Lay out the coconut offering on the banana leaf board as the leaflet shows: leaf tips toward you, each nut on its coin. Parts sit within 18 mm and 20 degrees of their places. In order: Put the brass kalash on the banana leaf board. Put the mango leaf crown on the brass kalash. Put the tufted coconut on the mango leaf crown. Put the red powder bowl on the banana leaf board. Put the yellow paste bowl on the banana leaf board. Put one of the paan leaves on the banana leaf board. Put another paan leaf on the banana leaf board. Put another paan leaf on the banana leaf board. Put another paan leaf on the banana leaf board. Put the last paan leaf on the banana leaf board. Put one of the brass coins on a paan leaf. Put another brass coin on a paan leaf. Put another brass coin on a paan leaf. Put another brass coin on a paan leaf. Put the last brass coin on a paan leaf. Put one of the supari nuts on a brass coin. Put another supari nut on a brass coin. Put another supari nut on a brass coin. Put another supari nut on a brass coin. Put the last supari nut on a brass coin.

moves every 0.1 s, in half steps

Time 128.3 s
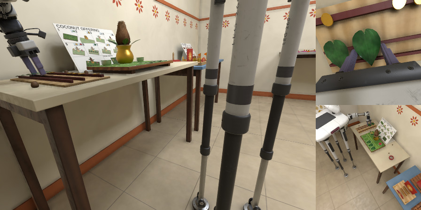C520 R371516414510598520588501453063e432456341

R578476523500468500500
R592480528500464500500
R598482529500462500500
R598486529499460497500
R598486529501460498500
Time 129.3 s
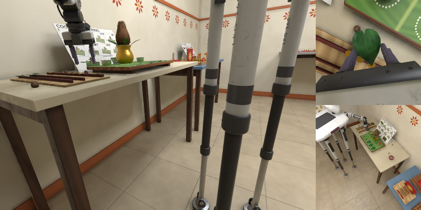C520 R419509428495597522598501518063e438447326

R597490531501460498500e488486526
R596490533501460498500e482490534
R596490533500460500500e477488549
R598490534500460500500e473488562
R595490537500460500500e469492578
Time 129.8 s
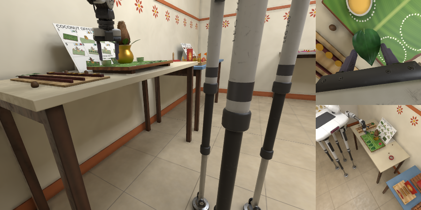C520 R444507437488597519586501551063e433444337

R593488541501460498500e471488594
R593490545501460498500e471492608
R589498550500462500500e476496626
R581504552500462500500
R559524544498466499500
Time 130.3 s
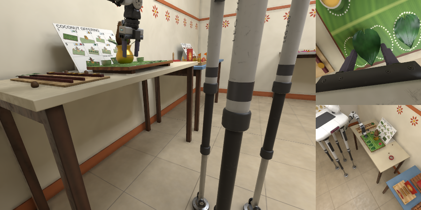C520 R467505448482597514564500577063e427442365

R537540534501472498500
R516544520501484498500
R502536508500492500500
R496520502
R499510502500500500511
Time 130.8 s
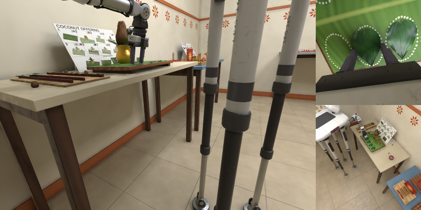C520 R471514453481597511553501585063e427447376

hold
hold
hold
hold
hold
R494484494500504500500
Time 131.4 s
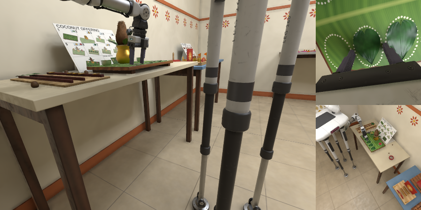C520 R471514453481597512553500585074e427447376

R483468489498512499500
R454466479499522497500
R425476469498532496500
R405488463496536495500
R401494465495538497500
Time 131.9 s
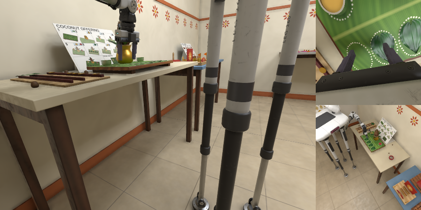C520 R460508448485598513567500574074e428443358

R400500467495538497500
R400504467495538497500
R400508467495538497500
R399508468495538497500
R399506468495538497500
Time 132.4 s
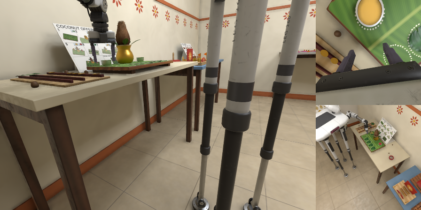C520 R432509439494599513589500545074e432443341

R397506470497538498500e507514483
R398508473496538499500e503512492
R397508474496538499500e499512502
R396506476494540498500
R396506479494540498500
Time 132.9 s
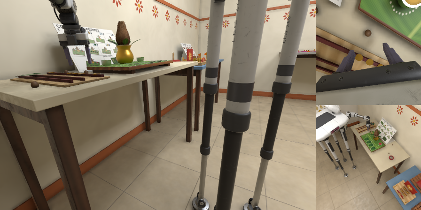C520 R405510432499600510599499513074e432446340

R395510480494538501500
R394508482494538501500
R395508485494538501500
R395508485494538501500
R395510485496538502500
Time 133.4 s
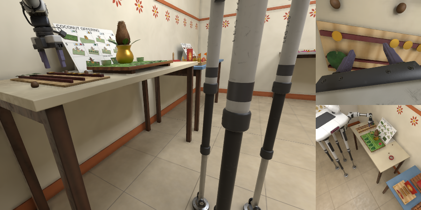C520 R378512428502600505598499480074e429448351

R395510485496538502500
R400512488496536502500
R407514491495534504500
R426516492497526505500
R447516493498518503500
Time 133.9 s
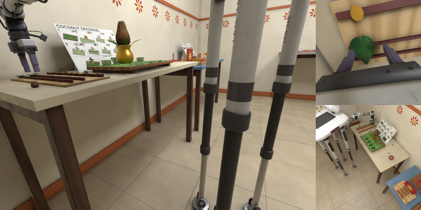C520 R354514424501600501588499452074e426450371

R471510497499510502500
hold
hold
hold
R500508500499498502500
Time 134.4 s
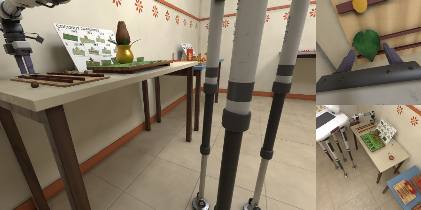C520 R350515424500600500585500448074e427452376

R502516501499496502500
R502516501
hold
hold
R500500500500500500488
hold
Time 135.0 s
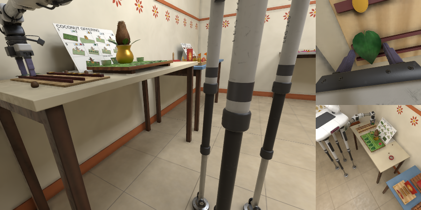C520 R350518424500600500586500449074e427453376

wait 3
R500500500500500500496
hold
hold
R500496500
R502490501
R513484502500494500500
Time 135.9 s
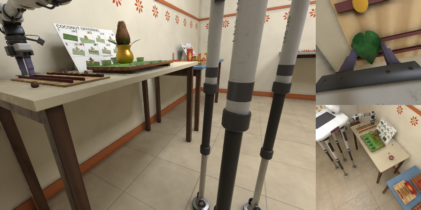C520 R350517424500600500586500449064e427452376

R527480503500488500500
R553480504500476500500
R578480509500468500500
R594484510500462500500
R597486510500460500500
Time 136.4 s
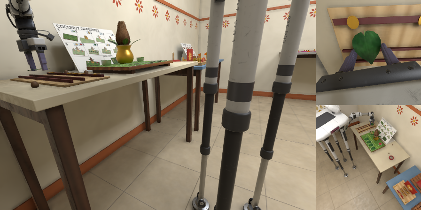C520 R365513426499600500595501469064e427448359

R597490510498460499500
R598490512499460497500
R598492512501460498500
R598492512500460500500e509494465
R599492511500460500500
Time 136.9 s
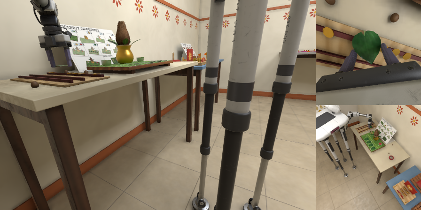C520 R390511428499600500600501504064e430444347

R598494512500460500500
R596492511500460500500
R598492512499462497500
R599494511499462497500
R598494512500460500500
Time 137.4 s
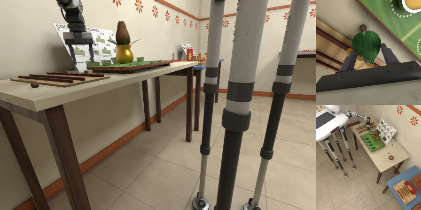C520 R415510431500600500593500538064e431442342

R598494512500460500500
R598494512500460500500
R599496511500460500500e497496512
R598496512500462500500e494502520
R596500511501462498500e493500524
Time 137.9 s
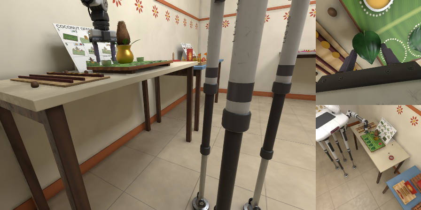C520 R441509434499600500574501567064e431440345

R592504511501462498500e493496529
R581512508500466500500e492500531
R565518507500472500500e492510531
R540524505500482500500
R518528502
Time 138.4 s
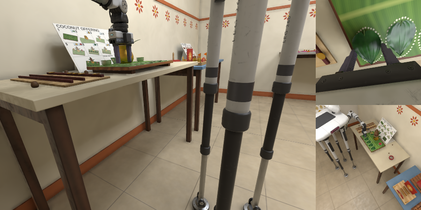C520 R459512436499600500554500584064e429441352

R504522501
R500510500501500498510
hold
hold
hold
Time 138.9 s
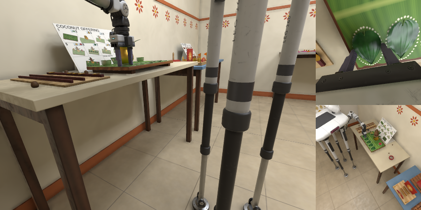C520 R460515436500600500553500585071e429442352

hold
hold
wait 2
R496484495499500502500
R492468487501500503500
R477464463502498504500
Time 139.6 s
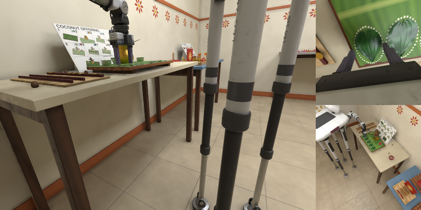C520 R459512435499600500553500585074e429440350

R463474437504498505500
R452486420504500508500
R450498413504500508466
R450506413504500508500
R448512415504500508500
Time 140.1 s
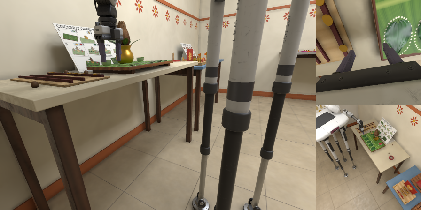C520 R448509416493600504552500585074e440437324

R452518420503500507500
R457522431503498507500
R467526452
R478526471502500504500
R489518488
